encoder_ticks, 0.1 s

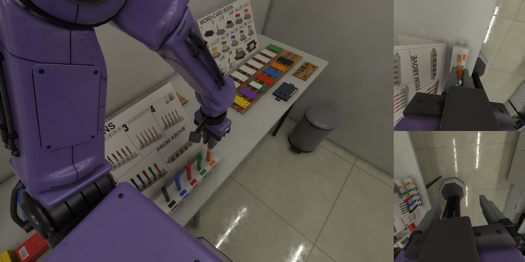R joints 170 40 41 112 -2 -107 80, 380 -188 416, 0 0 -100, 0 -100 0, 94. L joints 159 0 8 127 6 -37 14, 398 201 165, -1 0 -100, -12 -99 1, 16. Torso joints 766. Base. Head 36 54. Camera 109 43 672, 47 35 -81, 59 -81 0
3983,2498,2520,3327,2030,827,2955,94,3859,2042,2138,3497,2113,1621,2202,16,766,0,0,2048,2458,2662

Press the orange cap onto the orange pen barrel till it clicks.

3982,2497,2520,3327,2030,827,2955,94,3845,2041,2137,3496,2108,1638,2197,0,766,0,0,2048,2456,2661
